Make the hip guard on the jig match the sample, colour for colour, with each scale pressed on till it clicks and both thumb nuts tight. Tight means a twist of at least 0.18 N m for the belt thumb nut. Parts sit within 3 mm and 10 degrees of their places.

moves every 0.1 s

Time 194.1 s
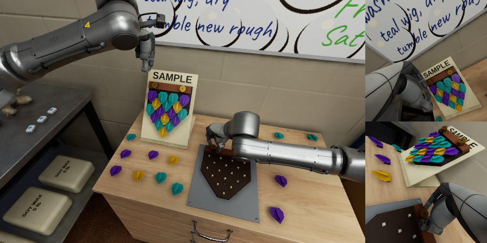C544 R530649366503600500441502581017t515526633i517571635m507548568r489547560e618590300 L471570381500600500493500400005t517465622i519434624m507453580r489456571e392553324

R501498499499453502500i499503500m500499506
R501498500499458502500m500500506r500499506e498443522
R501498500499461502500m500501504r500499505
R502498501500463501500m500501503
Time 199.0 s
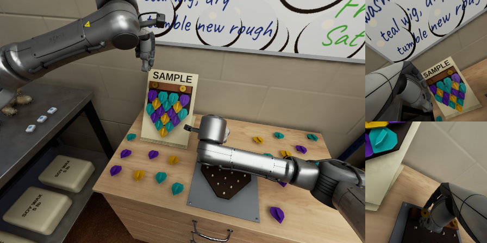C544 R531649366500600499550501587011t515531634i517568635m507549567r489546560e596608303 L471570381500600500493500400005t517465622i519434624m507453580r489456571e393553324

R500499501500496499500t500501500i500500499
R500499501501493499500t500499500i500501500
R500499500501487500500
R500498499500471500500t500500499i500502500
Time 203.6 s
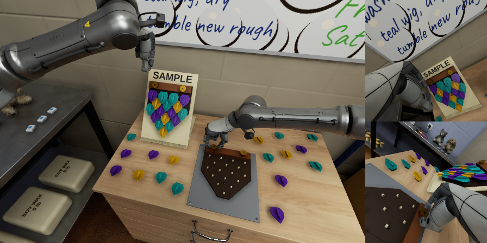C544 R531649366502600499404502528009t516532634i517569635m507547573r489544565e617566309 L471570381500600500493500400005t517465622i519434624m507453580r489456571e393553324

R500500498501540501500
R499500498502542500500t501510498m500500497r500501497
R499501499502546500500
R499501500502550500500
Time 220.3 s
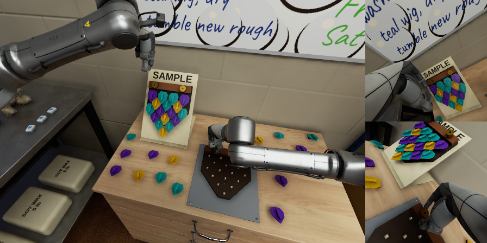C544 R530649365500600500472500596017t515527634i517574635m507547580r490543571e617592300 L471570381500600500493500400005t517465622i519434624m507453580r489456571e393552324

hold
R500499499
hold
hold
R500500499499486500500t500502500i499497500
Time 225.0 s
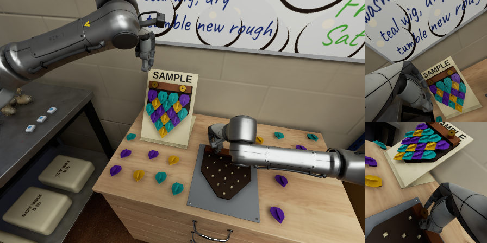C544 R530649365500600500469500595017t515527634i516574635m507547580r489544571e617591300 L471570381500600500493500400005t517465622i519434624m507453580r489456571e393552324

R500499498500494500500
R499498498500489500500
R500498498500487500500
R500499499500487501500
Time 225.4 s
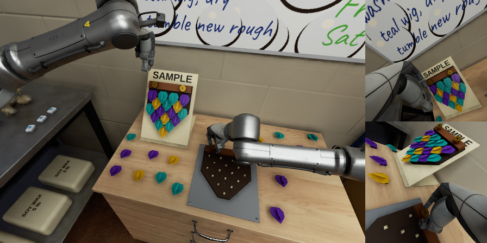C544 R530649365500600500454500589017t515527634i516574635m507547580r489544571e619588300 L471570381500600500493500400005t517465622i519434624m507453580r489456571e393552324

R500499499500492501500
hold
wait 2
Rt501504500i500497500
Rt501506500i500493500
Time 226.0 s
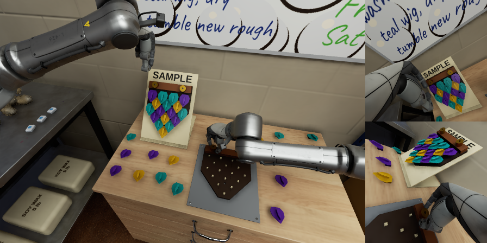C544 R530649365500600500450500587014t515529634i516573636m507547580r489544571e620587299 L471570381500600500493500400005t517465622i519434624m507453580r489456571e393552324

Ri501490500
Rt501505500i500500499
Rt500501500i500496499
Rt501515496i502483495m500500499r500500499
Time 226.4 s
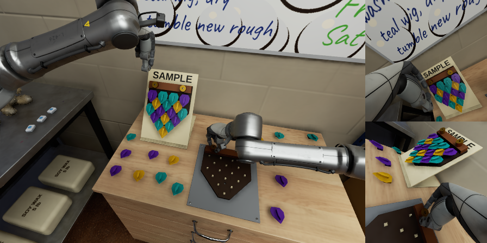C544 R530649365500600500450500587011t516533635i516572636m507547580r489544571e620587299 L471570381500600500493500400005t517465622i519434624m507453580r489456571e393552324

Rt503527489i505470489m500500496r500500497
Rt504535484i507462483
Rt504534484m500500497r500500497
Rt504534485m500500497r500500497
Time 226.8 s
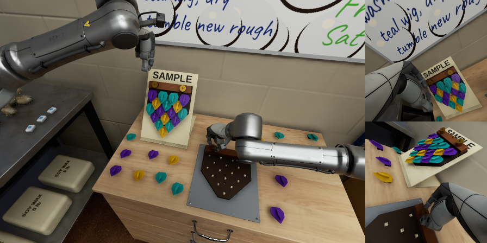C544 R530649365500600500450500587007t516535634i517570636m507547576r489544567e620587299 L471570381500600500493500400005t517465622i519434624m507453580r489456571e393552324

R500499499500501500500t503531487i505466485m500500497r500500497
Rt502523492i504473490m500500497r500501497
R500499499500504499500t501515495i502482494m500500497r500501497
R500499499500508499500t501515495m500500497r500501497
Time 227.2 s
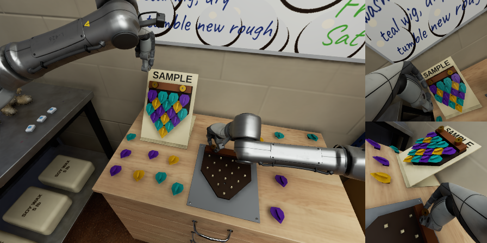C544 R530649365500600500454500589008t516534634i517570636m507547572r489545564e620588299 L471570381500600500493500400005t517465622i519434624m507453580r489456571e392552324

R500499499500511500500t501516495m500500497r500501497
R501499499500513500500t502520494i503478493m500500497
R500499498500514500500t502524492i504475491m500501497r500501498
R500499498500514500500t503528490i505472489r500501499
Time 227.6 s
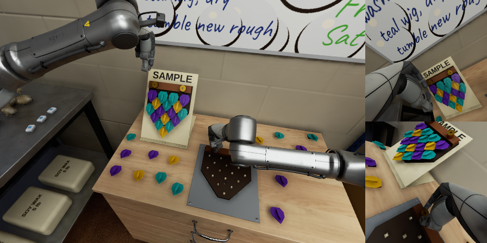C544 R530649365500600500472500596008t516534634i516569636m507548568r489546561e617592299 L471570381500600500493500400005t517465622i519434624m507453580r489456571e393552324

R500499498500513500500t504530488i506468487e492505504
R500500498500511499500t504534485i507466484
R500500498500508499500t504535484i507464483
R500499498500506500500t504535484
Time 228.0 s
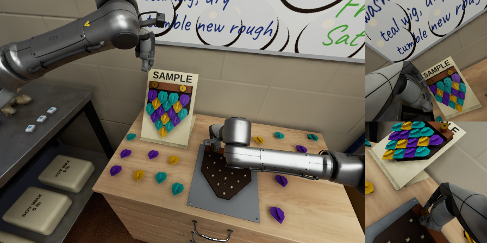C544 R530649365500600500486500599008t516534634i516569635m507548568r489546560e615594300 L471570381500600500493500400005t517465622i519434624m507453580r489456571e393552324

R500499498500505500500t504535484
Rt504535484
Rt504534484
Rt504534484
Rt504534485
Rt504534485
Rt504534485
Rt504535484
Rt504534485
Rt501518494i503481494
Rt500499500i500499500
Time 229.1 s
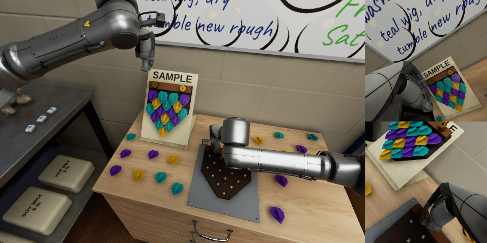C544 R530649365500600500489500599009t516534634i516569636m507548568r489546560e614595300 L471570381500600500493500400005t517465622i519434624m507453580r489456571e393552324

Ri500501500
hold
Rt500500499i500500499
Rt500499500
Rt499495500i500503500m500500501
Rt499494500i500504500m500499506r500498505
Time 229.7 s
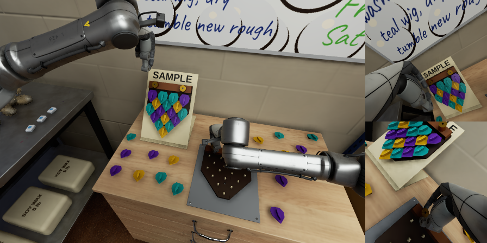C544 R530649365500600500490500599013t515531634i516573635m507548568r489546560e614595300 L471570381500600500493500400005t517465622i519434624m507453580r489456571e393552324

Rt499496500i500504500r500499506
Ri500501500m500500506r500499506
Ri500498500m499500506r500499506
Ri500498500m499500506
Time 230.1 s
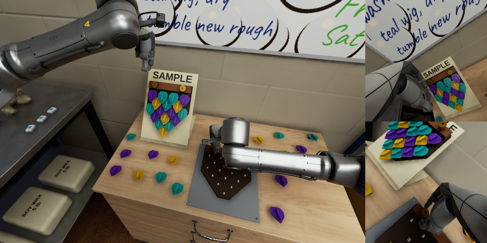C544 R530649365500600500490500599018t515527634i516576636m507547575r489545567e614595300 L471570381500600500493500400005t517465622i519434624m507453580r489456571e393552324

Rm500499504r500499504
Rm500500502
Rm500500501
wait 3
R500498499t499496500i500504500 L501504497500503500500
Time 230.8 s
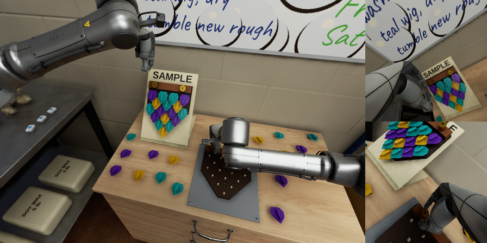C544 R530649365500600500490500599017t515527634i516575636m507547579r489544571e614595300 L471570381500600500493500400005t517465622i519434624m507453580r489456571e393552324

R500495499t499492500i500507500 L503510495500508500500
R500490499i500507500 L505519491500515499500
R503486500500499500500 L507527488500522499500
R514483501501495499500 L508534486500526498500
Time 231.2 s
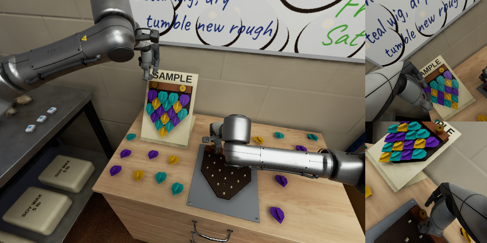C544 R531645365500600500489500599028t514520634i516582636m507547580r489544571e615593301 L474578378500600500471500404005t517465622i519434624m507453580r489456571e389558321

R528483503503491497500 L510537484499529498500
R541488505505489496500 L511539483499530498500
R549493507505486496500e535475476 L511539483500531498500
R552496507505485495500e534474474 L510540484500531498500
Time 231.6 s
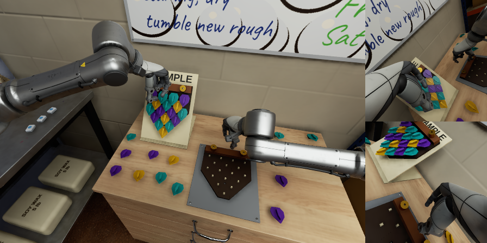C544 R547640368505600507472495596029t513519634i516582636m507547580r489544571e628584293 L478595371502600498432500427005t517465622i519434624m507453580r489456571e383569316

R553496507505485495500e530475474 L510540484499530498500
R553497507505485496500e527476473 L510540484499530498500
R552497506505485496500e523474475 L510539485500530498500
R552497506505485495500e519474478 L510539484499530498500
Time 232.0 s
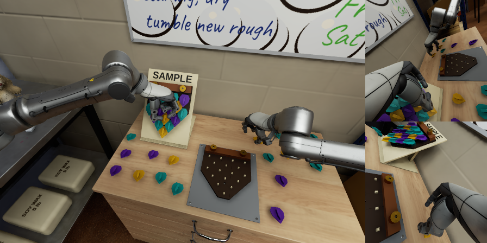C544 R570639372510598516450491586029t513519634i516582636m507547580r489544571e640572282 L483613365503600497406501465005t517465622i519434624m507453580r489456571e384577314

R552496507506486495500e515473482 L510539484499530498500
R552496507505486496500e511470487 L510539485499530498500
R551497506505485496500 L509539485499530498500
R551497506505485495500 L509538485500529498500
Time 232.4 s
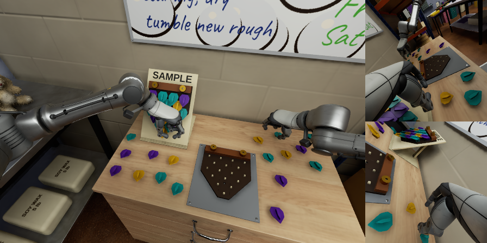C544 R593638376512596527431488572029t513519634i516582636m507547580r489544571e646559275 L487631358503600494401504510005t517465622i519434624m507453580r489456571e390585316

R548496506505486495500 L508534486500525499500
R536496505504489496500 L504524491500515500500
R521498504503494498500 L501513497500506500500
R515497502502496498500 L499508498500503500500
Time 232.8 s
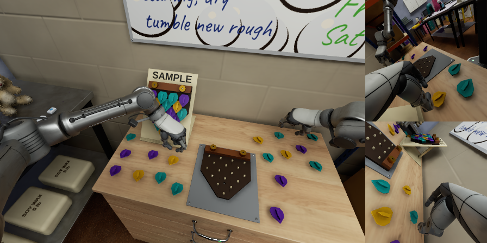C544 R610637380511593536420487558029t513519634i516582636m507547580r489544571e643541279 L490642355503600493406505535005t517465622i519434624m507453580r489456571e396590318

R516496500501496497500 L499507498500502500500
R518496501501496497500 L499508498500502500500
R519499501501495497500 L500508498
R530498503503491496500e491501514 L501508498
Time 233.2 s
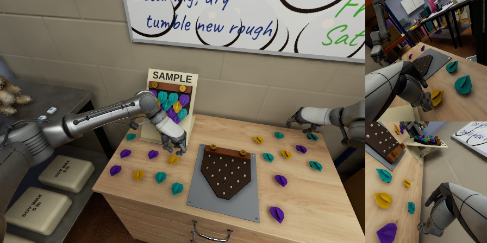C544 R618636381512591539415489552029t513519634i516582636m507547580r489544571e636531287 L490646354503600493407505538005t517465622i519434624m507453580r489456571e398592317

R543497505504487496500e496513510 L500508499
R547498505504486496500e500524507
R545500504504487496500e502532505
R535504503504489496500e501535507 L499499499
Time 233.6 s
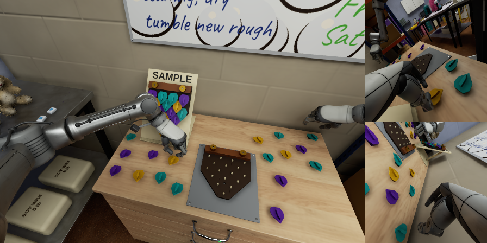C544 R637635385509588547406492533029t513519634i516582636m507547580r489544571e636539289 L490648354503600493407505538005t517465622i519434624m507453580r489456571e398593317

R524508502503493497500e500534507
R512509501501497498500e500528504
R503508499
R499504499501500500500
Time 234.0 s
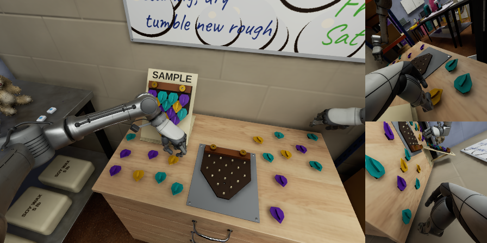C544 R644639385508587549404494526029t513519634i516582636m507547580r489544571e637549289 L490648354503600493407505537005t517465622i519434624m507453580r489456571e398593317

L499499499
R499499499
hold
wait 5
R498498498
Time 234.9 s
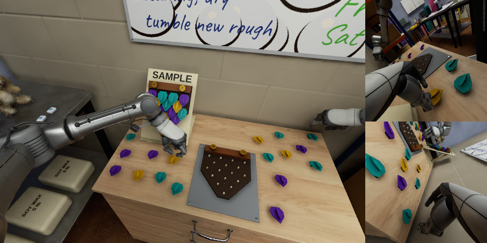C544 R644640386508586550404493526029t513519634i516582636m507547580r489544571e637550289 L490648354503600493407505537005t517465622i519434624m507453580r489456571e398593317

hold
R498498499
hold
hold
L498501499
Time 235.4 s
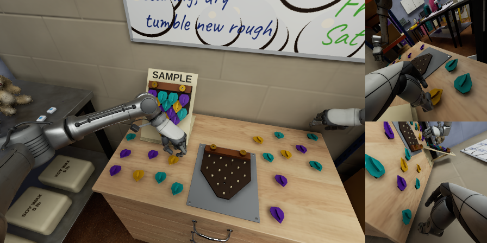C544 R644639386508586550404493526029t513519634i516582636m507547580r489544571e637549289 L490648354503600493407505537005t517465622i519434624m507453580r489456571e398593317

L496503499501498500500
L496506500
L497509499500498499500
L499511499
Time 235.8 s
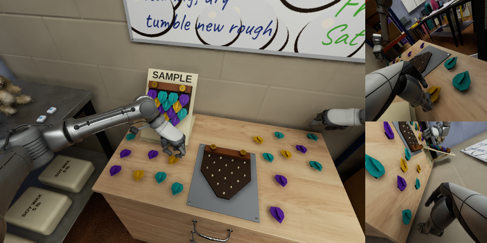C544 R644639386508586550404493526029t513519634i516582636m507547580r489544571e637549289 L489651354503600493406505535005t517465622i519434624m507453580r489456571e397595316

L500510499
L500507499
L499505499
hold
